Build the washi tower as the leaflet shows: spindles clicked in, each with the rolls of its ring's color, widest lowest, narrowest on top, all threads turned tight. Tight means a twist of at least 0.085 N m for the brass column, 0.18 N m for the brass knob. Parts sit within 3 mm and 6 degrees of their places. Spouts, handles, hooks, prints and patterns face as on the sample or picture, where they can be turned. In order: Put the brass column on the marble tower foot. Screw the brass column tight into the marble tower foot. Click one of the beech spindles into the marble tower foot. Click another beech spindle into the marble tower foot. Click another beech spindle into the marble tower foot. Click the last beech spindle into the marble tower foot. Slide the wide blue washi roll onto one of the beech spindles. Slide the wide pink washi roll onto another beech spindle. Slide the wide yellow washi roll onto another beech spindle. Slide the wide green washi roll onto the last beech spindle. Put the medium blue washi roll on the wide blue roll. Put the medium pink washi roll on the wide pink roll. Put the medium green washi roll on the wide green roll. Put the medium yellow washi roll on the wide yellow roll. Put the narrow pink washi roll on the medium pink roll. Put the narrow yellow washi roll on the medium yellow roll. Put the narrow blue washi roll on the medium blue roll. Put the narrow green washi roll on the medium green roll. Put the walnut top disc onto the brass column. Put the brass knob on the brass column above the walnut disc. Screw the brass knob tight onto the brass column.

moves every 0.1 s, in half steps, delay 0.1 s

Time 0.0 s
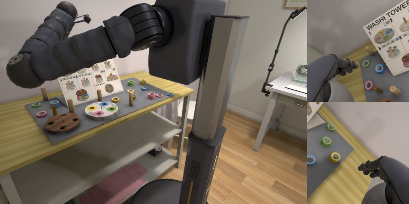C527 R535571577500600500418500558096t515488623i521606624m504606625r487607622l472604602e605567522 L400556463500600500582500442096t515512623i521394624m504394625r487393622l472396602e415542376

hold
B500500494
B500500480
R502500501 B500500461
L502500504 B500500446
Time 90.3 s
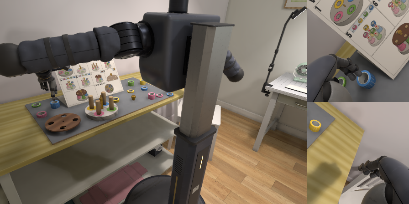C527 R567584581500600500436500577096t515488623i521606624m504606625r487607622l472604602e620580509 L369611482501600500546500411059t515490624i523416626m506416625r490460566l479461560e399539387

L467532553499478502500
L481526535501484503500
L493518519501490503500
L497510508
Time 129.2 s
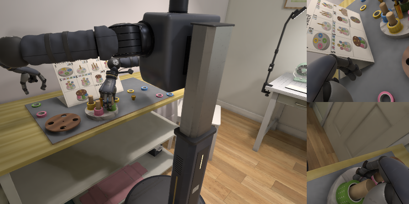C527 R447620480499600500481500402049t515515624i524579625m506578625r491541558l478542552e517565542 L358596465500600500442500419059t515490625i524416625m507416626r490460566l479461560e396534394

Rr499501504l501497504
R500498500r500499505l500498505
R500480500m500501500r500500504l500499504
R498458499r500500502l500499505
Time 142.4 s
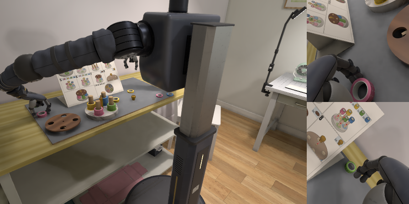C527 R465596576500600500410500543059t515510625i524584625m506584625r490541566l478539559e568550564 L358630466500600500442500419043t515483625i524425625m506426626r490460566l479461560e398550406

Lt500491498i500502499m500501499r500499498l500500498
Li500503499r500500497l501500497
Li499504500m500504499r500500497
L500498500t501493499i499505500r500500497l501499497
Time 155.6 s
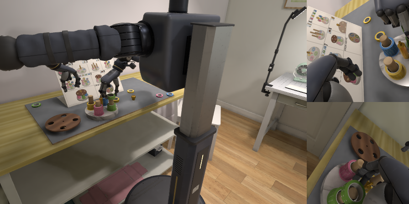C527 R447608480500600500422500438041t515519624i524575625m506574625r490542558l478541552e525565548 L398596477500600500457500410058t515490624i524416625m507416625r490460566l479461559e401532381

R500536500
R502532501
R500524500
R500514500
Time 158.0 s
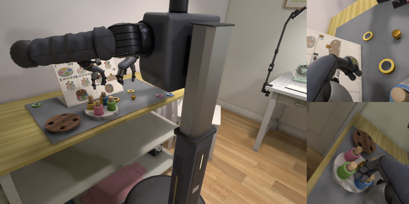C527 R472591501500600500424500435059t515510625i524583626m506584625r490540566l479539559e554554563 L429607509500600499457500410058t515490624i524416625m507416625r490460566l479461559e395541414

R583490575 L582550539
R586494574498496499500 L569550529
R586496574 L552546518
R584500573501496498500 L531536507
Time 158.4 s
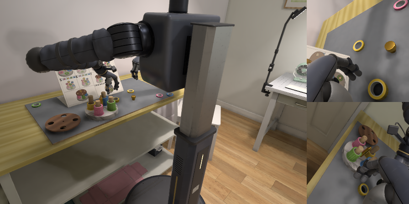C527 R490590518499600500426499433059t515510625i524583626m506584625r490540566l479539559e580548563 L444618516500600500457500410058t515490624i524416625m507416625r490460566l479461559e398549426

R582502572501496498500 L513524501
R582506572501496498500 L503512499
R581510571501496498500
R570518562498496499500 L500500500
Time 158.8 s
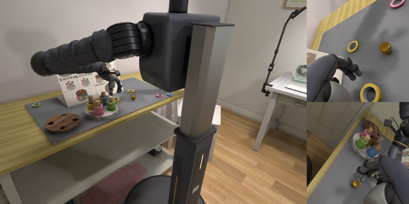C527 R508591533500600500428500431059t515510625i524583626m506584625r490540566l479539559e602541557 L446621516500600500457500410058t515490624i524416625m507416625r490460566l479461559e399552427

R554520550500496500500
R533522530
R516520512
R504512505
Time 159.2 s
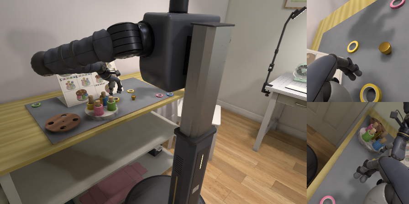C527 R516595541500600500429500430059t515510625i524583626m506584625r490540566l479539559e609539553 L446621516500600500457500410058t515490624i524416625m507416625r490460566l479461559e399552427

hold
hold
hold
L500510500t500497500i500501500m500501500
L499522502t500493500i500503500m500503500r500500498l500500499
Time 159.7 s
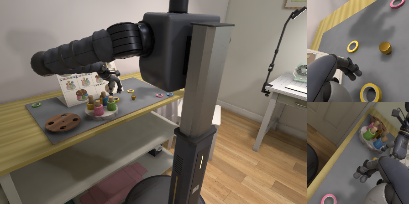C527 R516596541500600500429500430059t515510625i524583626m506584625r490540566l479539559e609539553 L446622516500600500457500410058t515489624i524416625m507416625r490460566l479461559e399552427

L499530502t500498500i500501500m500501500r500499500l500500501e504508505
L500532500t500495500i500503500m500503500r500500499l500500499e506510506
L500530500t500501500i500502500m500502500r500500501l500500501e505512503
L500524500e505512503
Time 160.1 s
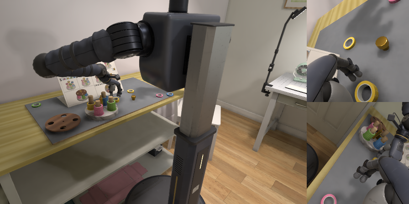C527 R516596541500600500429500430059t515510625i524583626m506584625r490540566l479539559e609539553 L446628517500600500457500410050t515484624i524419625m506419625r490460565l479461559e400555428

R501500498 L500514500e503508502
L500508500t500496500i500504500m500504500e502504501
L500504500i500505500m500505500e500500500
R500500500 Li500505500m500505500
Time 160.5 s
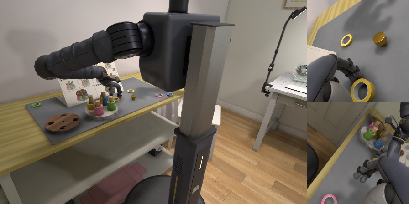C527 R516596541500600500429500430059t515510625i524583626m506584625r490540566l479539559e609539553 L446630517500600500457500410045t515483624i524423625m506423625r490460566l479461560e401556428

Lt500496500i500505500m500505500
Lt500501500i500501500m500505500
Lt500499500i500501500m500501500
Lt500493499i500503499m500502499r500500498l500500498
Lt501491499r500500497l501500497
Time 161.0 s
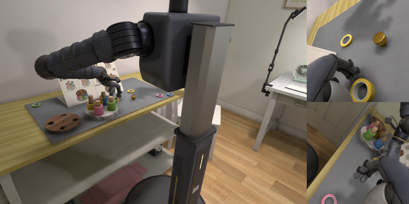C527 R516596541500600500429500430059t515510625i524583626m506584625r490540566l479539559e609539553 L446630517500600500457500410042t515483624i524425625m506426626r490460566l478461559e401556428

Lt501491499i499504499m500503499
L500498500r500500497l501499497
L501480498m500504499r500500497
L498458499500498500500t500493499r500500497l500500498
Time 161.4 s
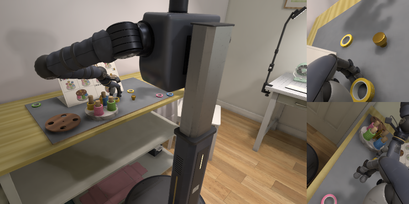C527 R516596541500600500429500430059t515510625i524583626m506584625r490540566l479539559e609539553 L446629517500600500457500410041t515482624i524425625m506426625r490460562l479460555e400555428

L490436496r500500497l500500498
L482422491500498500500
L468416483500498500500
L453418473500496500500i500504500r499499499l500499499
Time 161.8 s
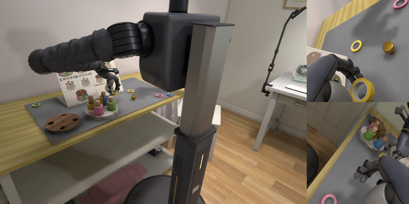C527 R516596541500600500429500430059t515510625i524583626m506584625r490540566l479539559e609539553 L442613515500600500459500409041t515482624i523425625m506426625r491460559l479460554e397547423

L443426460
L437438447500498500500
L438454433500496500500r500499499l500499499e494456414
L442466424e503466408
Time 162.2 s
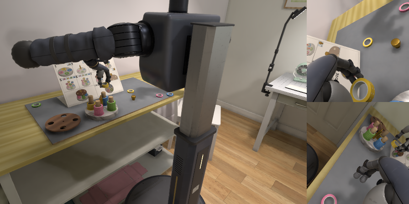C527 R516596541500600500429500430059t515510625i524583626m506584625r490540566l479539559e609539553 L429600504500600501461501408041t515482624i524426626m507426625r490459558l478459553e395537407

L450480414498496499500e512476401
L460494409
L474510420
L486520439500498500500
